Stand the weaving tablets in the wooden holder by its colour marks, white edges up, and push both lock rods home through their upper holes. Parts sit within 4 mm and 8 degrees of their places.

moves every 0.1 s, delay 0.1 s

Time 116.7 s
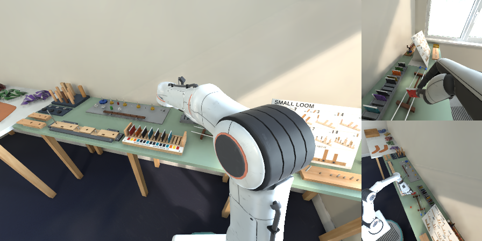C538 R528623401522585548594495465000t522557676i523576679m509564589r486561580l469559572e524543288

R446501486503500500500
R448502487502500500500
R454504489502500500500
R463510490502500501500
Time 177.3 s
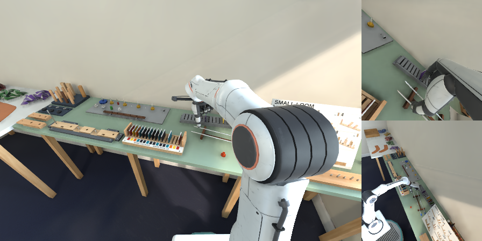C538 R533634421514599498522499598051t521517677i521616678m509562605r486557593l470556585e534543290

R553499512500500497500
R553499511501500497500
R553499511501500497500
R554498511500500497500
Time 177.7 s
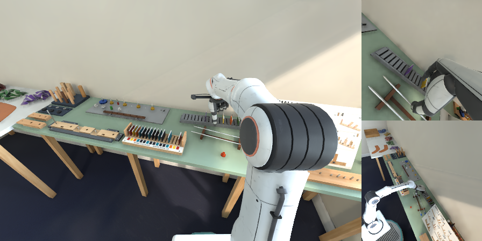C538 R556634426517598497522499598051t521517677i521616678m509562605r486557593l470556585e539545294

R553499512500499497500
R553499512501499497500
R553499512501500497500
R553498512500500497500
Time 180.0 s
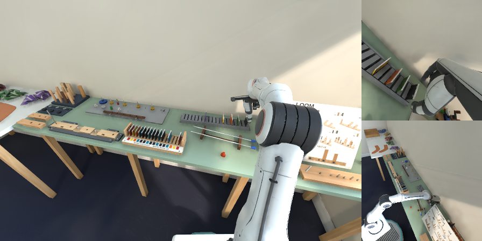C538 R607643438525597497520498598048t521519677i521613678m509562605r486557593l470556585e555556311

R500508499t500504500i500495500
R500508499t500504500i500495500
R500507499t500504500i500495500
R500504499t500504500i500495500
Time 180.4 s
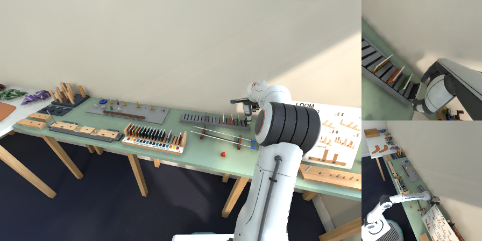C538 R607647438525597497520498598039t521524677i521607678m509562605r486557593l470556585e555557312

R500499499t500505500i500495500
R500487499t500501500i500495500
R499474499t500503499i500497499
R499462499t501505499i501495499m500500496r500500496l500500497
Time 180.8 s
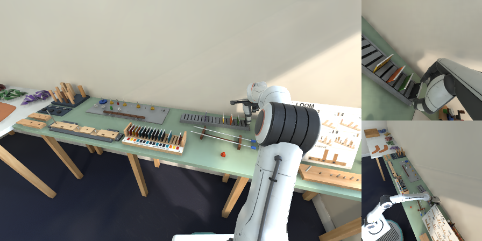C538 R607644438525597497520498598036t521526677i521604678m509562605r486557593l470556585e555556311

R497458499l501500496
R490465496t501506500i501495500m500500495r500500496
R480475494t500506500m500500495r500500496l501501496
R466487490499500499500r500501496
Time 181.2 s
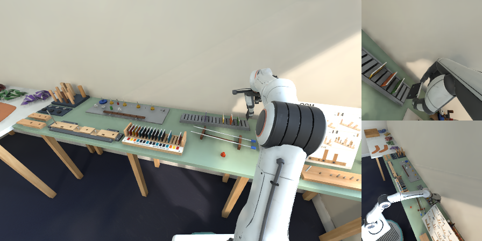C538 R604629437525597497520498598035t522527677i522604678m509562600r486557589l470556581e552553307

R455495487i500494499m500500496r500501496l500501497
R448499485499501499500t500505499m500501497r500501497l500501498
R447499485
R447499485
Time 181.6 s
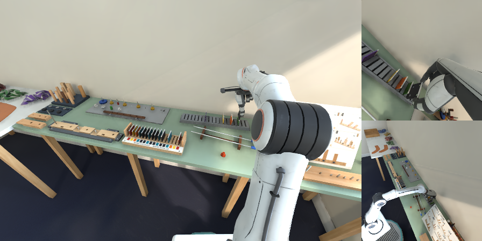C538 R584627432527596497521498598035t521527677i521604678m509563595r486558585l469557577e544547299

R447499484499501500500
R447499485
R447499485499500500500
R447500485499500500500
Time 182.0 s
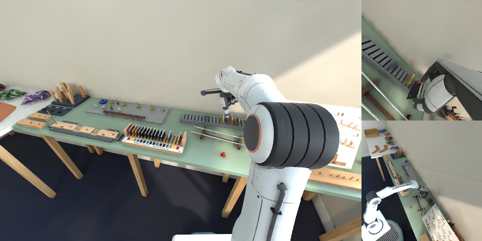C538 R561626426527596496522498598036t521527677i521604678m509563595r486558584l469558577e537544292

R447499485499501500500
R447499485499501500500
R447499485
R447499485499500500500
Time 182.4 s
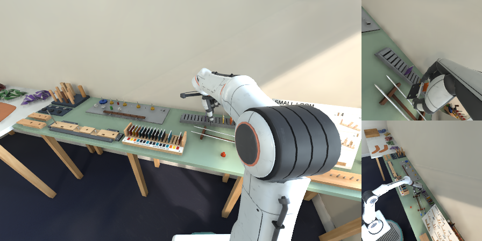C538 R538626420528596496523497597036t521527677i521604678m509563595r486558584l469558577e532543288

R447500485499500499500
R447499485
R447499485499501500500
R448499485
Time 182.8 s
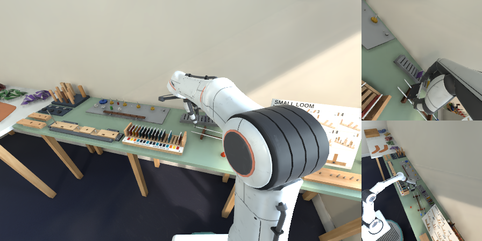C538 R514626413530595496523497597036t521527677i521604678m509563595r486558584l469558577e527543287

R448500485
R448499486499500500500
R449500486
R456504488499501500500
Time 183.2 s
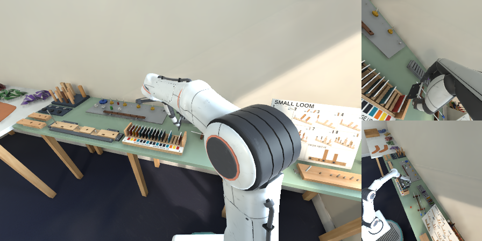C538 R491626407531595495524497597036t521527677i521604678m509563595r486558584l469558577e520545289

R466509490
R480520494
R492528497
R498530498
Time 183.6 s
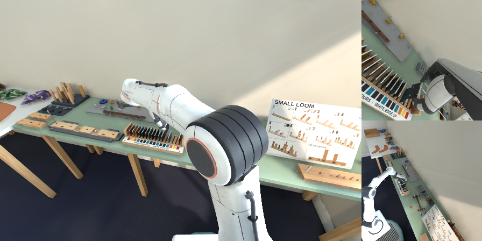C538 R478632404531595494525498597036t521527677i521604678m509563595r486558584l469558577e515547293

R500524499
R501513499
hold
hold
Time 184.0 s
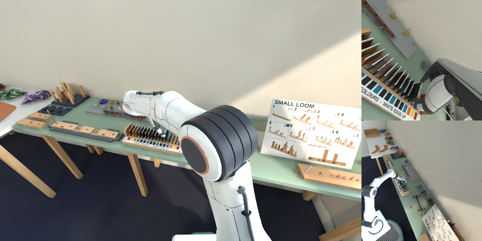C538 R478641403531595494525498597036t521527677i521604678m509563595r486558584l469558577e514548294

hold
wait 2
R502499499
R503499499
hold
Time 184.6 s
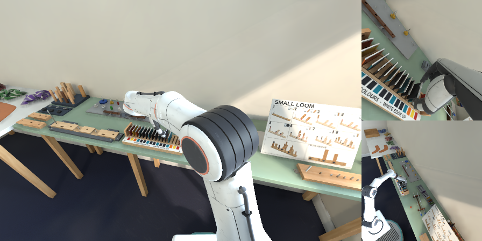C538 R478641403530595494525498597036t521527677i521604678m509563595r486558584l469558577e514548294

hold
hold
R500501500
R500504500501499501500
R501507500
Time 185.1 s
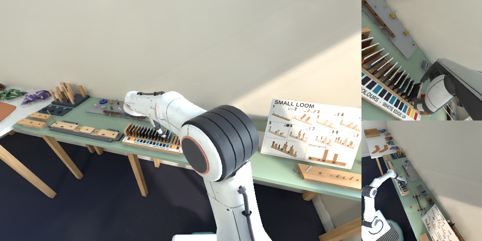C538 R478642404530595495524498597036t521527677i521604678m509563595r486558584l469558577e514548294

R501509499500500501500
R501511499
R501510499
hold
